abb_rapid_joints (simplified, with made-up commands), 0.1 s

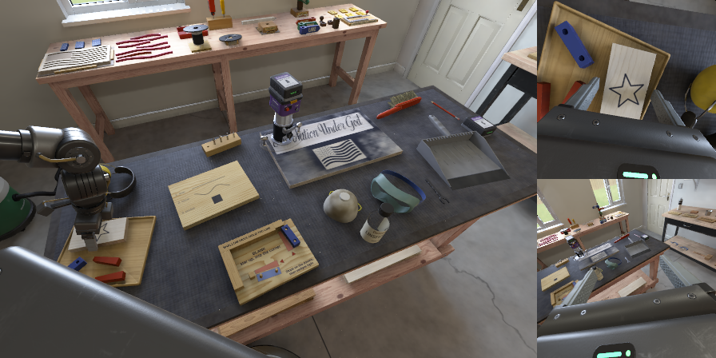R joints 110 144 -45 144 -53 37 -70, 209 -483 500, 94 19 -29, 22 -97 7, 110. L joints 91 76 -129 108 -72 -20 67, 279 596 33, -19 28 -94, 83 55 0, 90. Torso joints 831. Base. Head 20 50. Camera 122 27 668, 60 22 -77, 34 -94 0
T_ROB_R: MoveAbsJ [109.8,143.6,-45.2,143.7,-52.7,36.8,-69.7], v10, fine, tool0;
T_ROB_R: g_MoveTo 110.0;
T_ROB_L: MoveAbsJ [90.9,76.4,-129.4,108.4,-71.5,-19.8,66.8], v10, fine, tool0;
T_ROB_L: g_MoveTo 90.4;
Set_torso [830.9];
Set_base [0.0,0.0,0.0];
Set_head [20.1,50.0];

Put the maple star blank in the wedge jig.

T_ROB_L: MoveAbsJ [90.9,76.4,-129.4,108.4,-71.5,-19.8,66.7], v10, fine, tool0;
T_ROB_L: g_MoveTo 50.4;
Set_base [0.2,0.0,0.0];
